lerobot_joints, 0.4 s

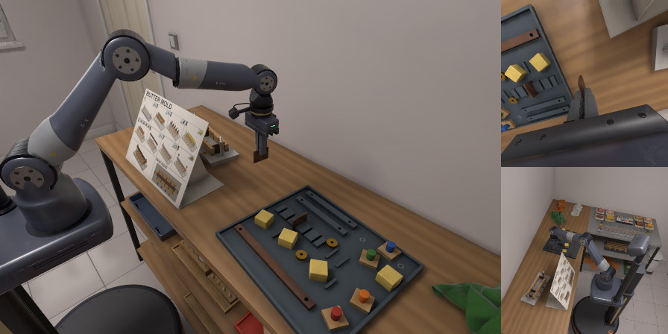R joints 24 54 47 0 80 -16, 612 -242 178, 0 -1 -100, 13 99 -1, 5. Torso joints 575. Base. Camera 70 -800 649, 55 61 -57, 74 -67 0
{"j1.pos": 23.5, "j2.pos": 53.6, "j3.pos": 46.6, "j4.pos": -0.5, "j5.pos": 79.6, "j6.pos": -15.9, "grip.pos": 4, "t1.pos": 574.9, "forward.pos": 0.0, "left.pos": 0.0, "turn_left.pos": 0.0}

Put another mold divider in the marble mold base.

{"j1.pos": 11.9, "j2.pos": 49.4, "j3.pos": 51.8, "j4.pos": 0.0, "j5.pos": 79.1, "j6.pos": -3.3, "grip.pos": 0, "t1.pos": 574.9, "forward.pos": 0.0, "left.pos": -0.2, "turn_left.pos": 0.0}
